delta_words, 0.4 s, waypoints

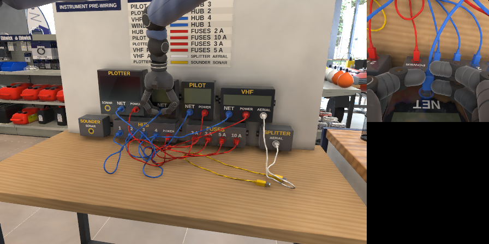R -94 263 1032, -2 99 16, -98 -5 19, 6, tips 0 -15 158, 15 11 159, -15 16 160. Base. Camera 413, 0 28 96, 100 0 0

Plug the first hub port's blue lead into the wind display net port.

R right 2 up 1 away 10 close 6t500522485i500484490m500480489 B500500500
